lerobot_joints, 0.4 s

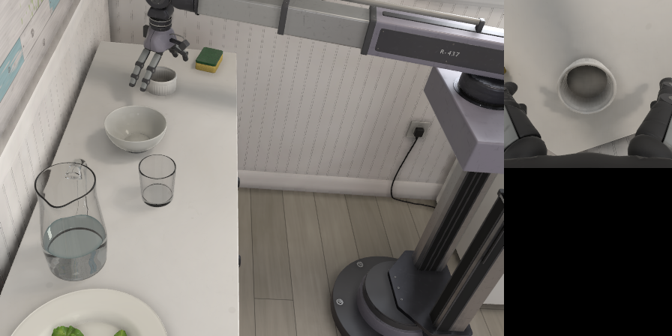R joints 11 193 193 0 -90 -72, 899 -169 45, 0 0 -100, 50 87 0, 126, tips 18 -101 127, 18 103 129, -18 102 129, -18 -102 129. Torso joints 781. Camera 763 1138 857, -9 -75 -65, -99 3 11
{"j1.pos": 11.3, "j2.pos": 192.5, "j3.pos": 192.5, "j4.pos": 0.1, "j5.pos": -89.8, "j6.pos": -71.6, "grip.pos": 100, "thumb_x.pos": 18.2, "thumb_y.pos": -100.9, "thumb_z.pos": 127.3, "index_x.pos": 18.4, "index_y.pos": 102.5, "index_z.pos": 128.6, "middle_x.pos": -18.4, "middle_y.pos": 101.6, "middle_z.pos": 129.0, "ring_x.pos": -18.4, "ring_y.pos": -102.2, "ring_z.pos": 128.6, "t1.pos": 780.9}

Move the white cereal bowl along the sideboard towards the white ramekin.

{"j1.pos": 11.3, "j2.pos": 192.6, "j3.pos": 192.6, "j4.pos": 0.1, "j5.pos": -89.8, "j6.pos": -71.6, "grip.pos": 100, "thumb_x.pos": 18.2, "thumb_y.pos": -101.0, "thumb_z.pos": 127.2, "index_x.pos": 18.4, "index_y.pos": 101.7, "index_z.pos": 128.8, "middle_x.pos": -18.4, "middle_y.pos": 102.3, "middle_z.pos": 128.3, "ring_x.pos": -18.4, "ring_y.pos": -102.6, "ring_z.pos": 128.4, "t1.pos": 820.6}
